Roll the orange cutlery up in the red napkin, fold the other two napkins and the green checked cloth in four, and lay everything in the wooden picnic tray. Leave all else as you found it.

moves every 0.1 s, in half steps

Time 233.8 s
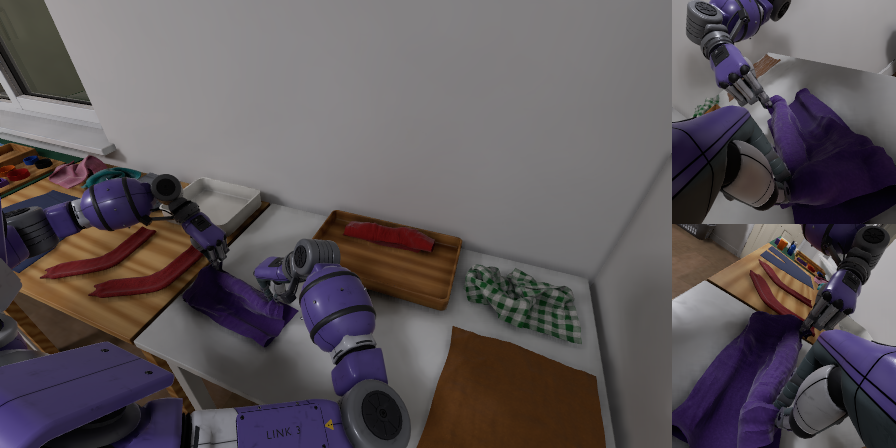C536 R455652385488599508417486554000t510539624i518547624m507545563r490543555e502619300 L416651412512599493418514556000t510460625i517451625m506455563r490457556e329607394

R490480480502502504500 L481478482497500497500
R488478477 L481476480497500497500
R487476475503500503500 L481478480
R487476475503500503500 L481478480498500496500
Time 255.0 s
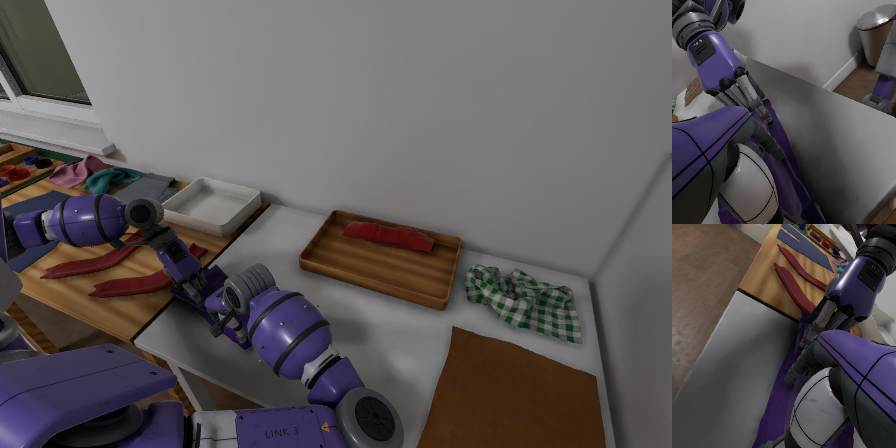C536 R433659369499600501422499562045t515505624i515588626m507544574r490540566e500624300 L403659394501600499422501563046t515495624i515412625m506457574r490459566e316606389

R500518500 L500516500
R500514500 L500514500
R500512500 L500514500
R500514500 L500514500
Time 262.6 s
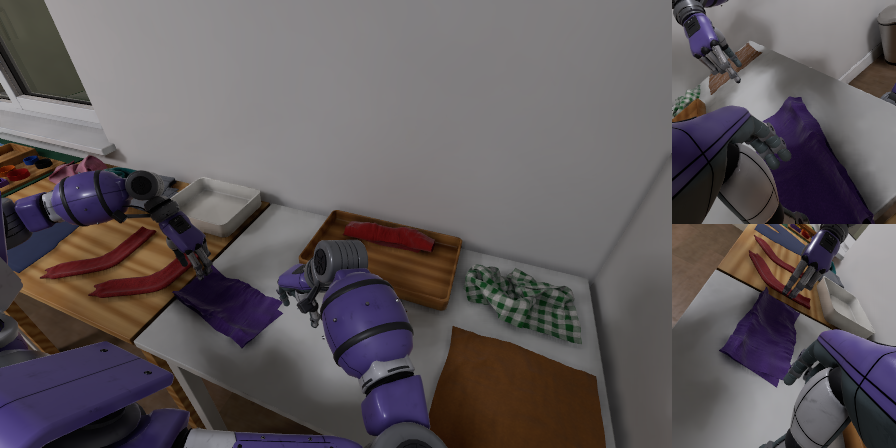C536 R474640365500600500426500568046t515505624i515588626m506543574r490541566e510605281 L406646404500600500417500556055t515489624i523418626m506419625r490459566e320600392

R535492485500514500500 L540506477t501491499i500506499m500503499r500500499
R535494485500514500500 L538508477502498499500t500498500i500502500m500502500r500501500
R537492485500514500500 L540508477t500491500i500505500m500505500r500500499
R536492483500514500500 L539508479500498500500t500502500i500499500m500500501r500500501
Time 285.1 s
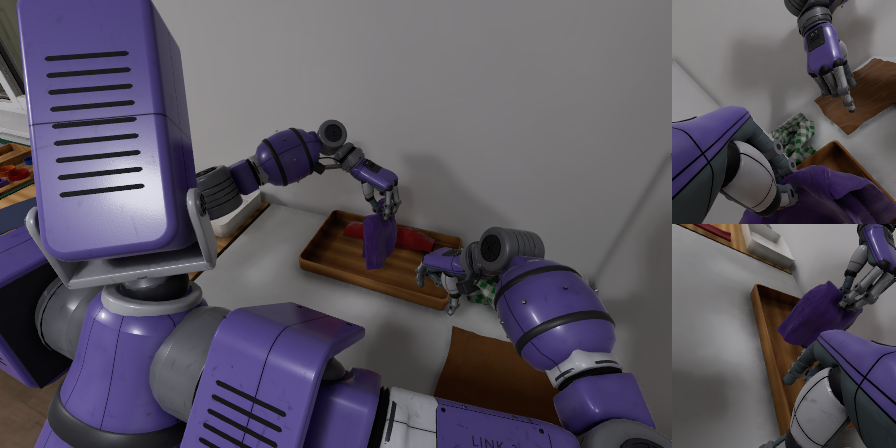C536 R543635369500600500450500586046t515505624i515588626m506543574r490541566e559594276 L523621421523597488414526545000t515464625i525450625m508449625r490457556e431591403

L513518499
L511520500
L503520503
L497518503499500498500
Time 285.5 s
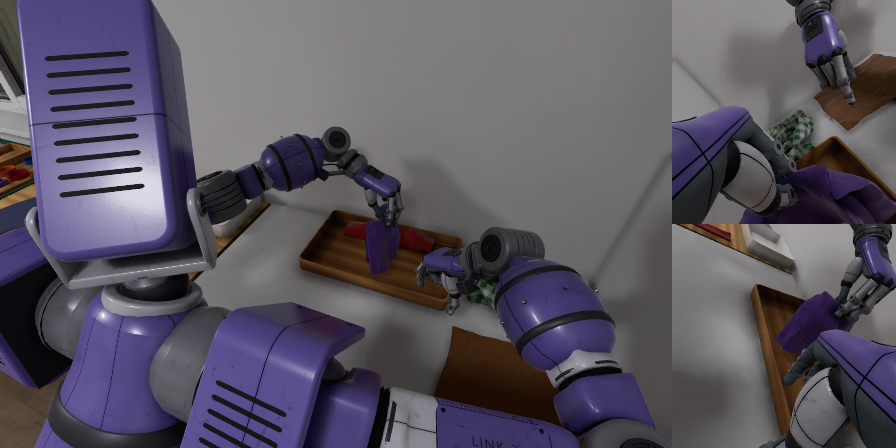C536 R543635369500600500450500586046t515505624i515588626m506543574r490541566e559594276 L525626421523597488414526545000t515464625i525450625m508449625r490457556e434593402

L493518503
L491518504499500498500
L489518505
L485518506
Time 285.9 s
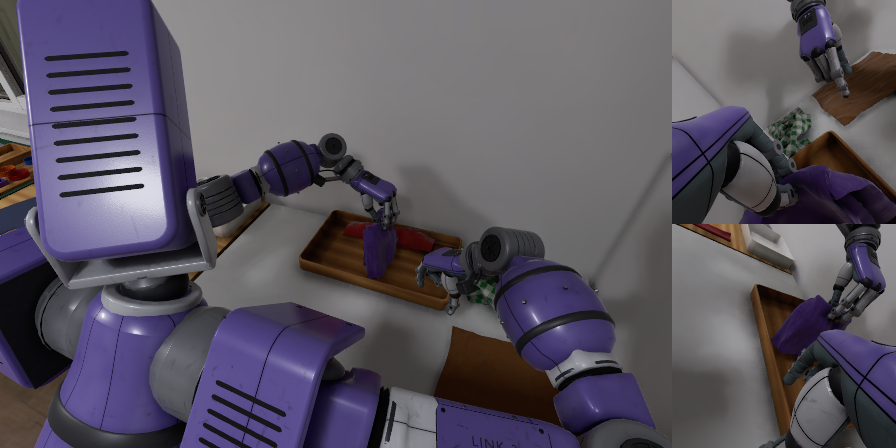C536 R543635369500600500450500586046t515505624i515588626m506543574r490541566e559594276 L523629422524596488415527545000t515464625i525450625m508449625r490457556e431596402

L483516507499500498500
L482516508
L482516508497498499500
L482516508
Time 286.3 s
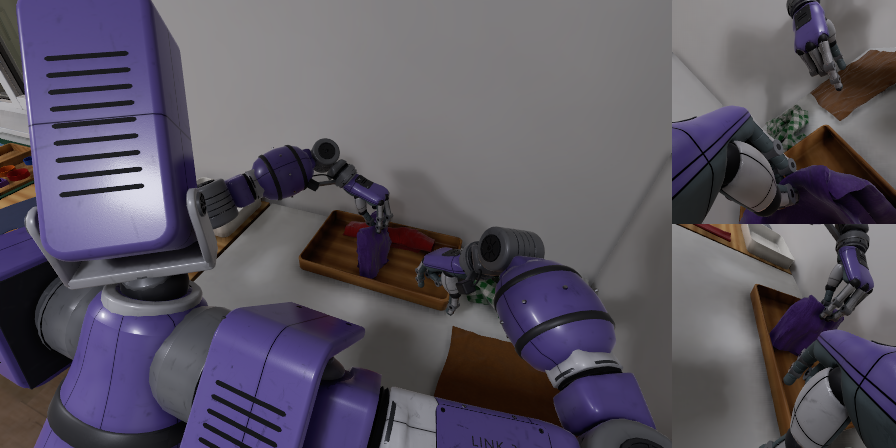C536 R543635369500600500450500586046t515505624i515588626m506543574r490541566e559594276 L519633424525596487415528544000t515464625i525450625m508449625r490457556e427599404

L480516509499500498500e477508507
L480514509499500498500
L480514509
L482516508499500498500
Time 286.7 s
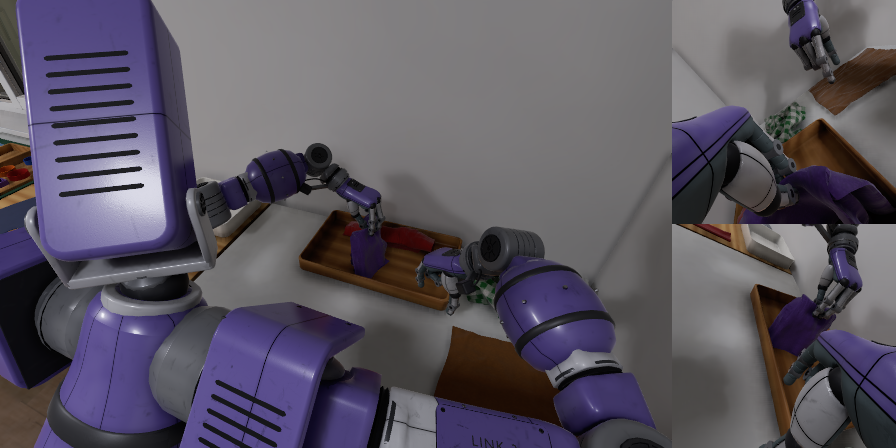C536 R543635369500600500450500586046t515505624i515588626m506543574r490541566e559594276 L515636425526596487415529543000t515464625i525450625m508449625r490457556e423601405

L482514510
L483512507499498498500
L487510505
L491506504
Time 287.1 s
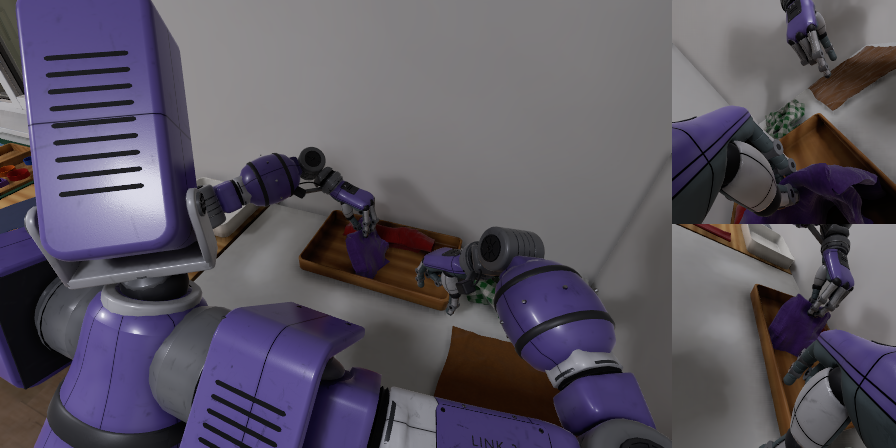C536 R543635369500600500450500586046t515505624i515588626m506543574r490541566e559594276 L512639427528595487415531542000t515464625i525450625m508449625r490457556e419604406

L494504502
hold
hold
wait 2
L500502500
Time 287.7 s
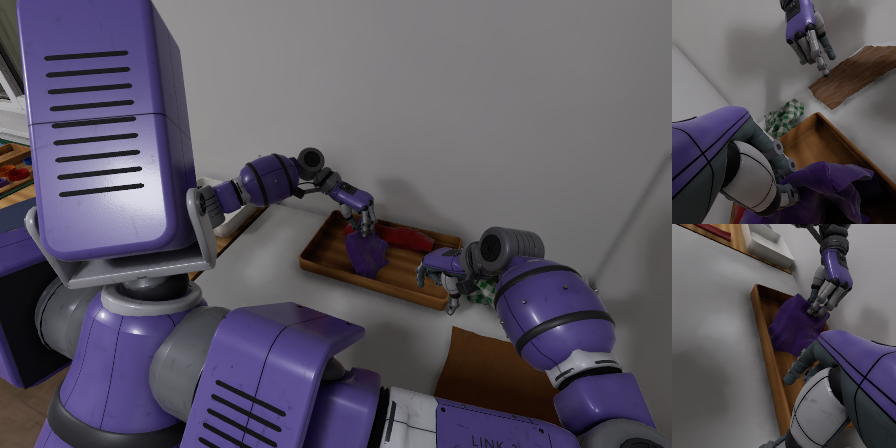C536 R543635369500600500450500586046t515505624i515588626m506543574r490541566e559594276 L511639427527595487415530542000t515464625i525450625m508449625r490457556e418604406

L496502502
L493506503499500498500
L489508505
L485512506
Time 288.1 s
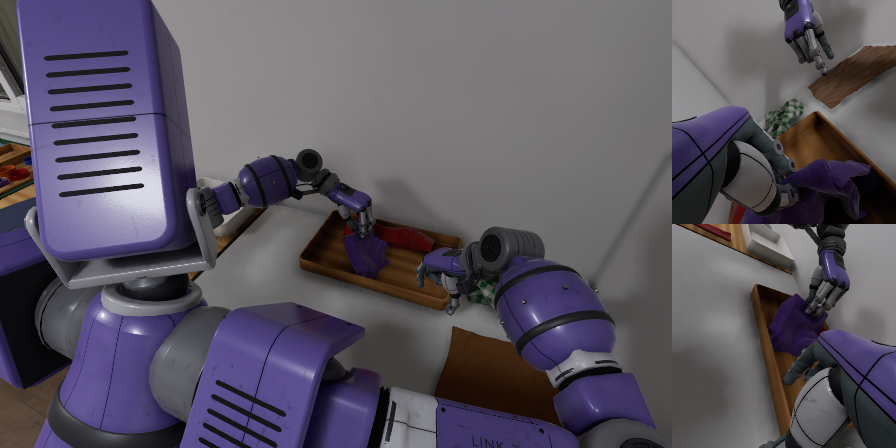C536 R543635369500600500450500586046t515505624i515588626m506543574r490541566e559594276 L510640428528595486415531542000t515464625i525450625m508449625r490457556e417605406

L482512508
L480514509499500498500
L480514509
L479516507
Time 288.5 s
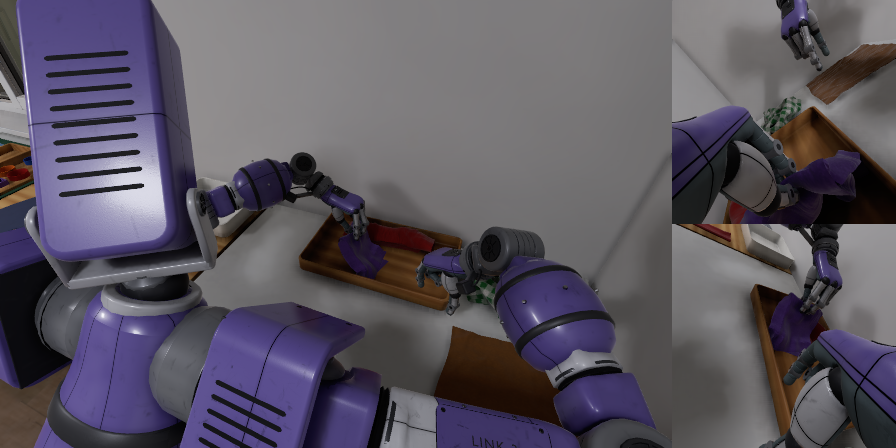C536 R543635369500600500450500586046t515505624i515588626m506543574r490541566e559594276 L506643430529595486415532542000t515464625i525450625m508449625r490457556e414607407

L481516506499498498500
L480516509
L480514509
L480514509
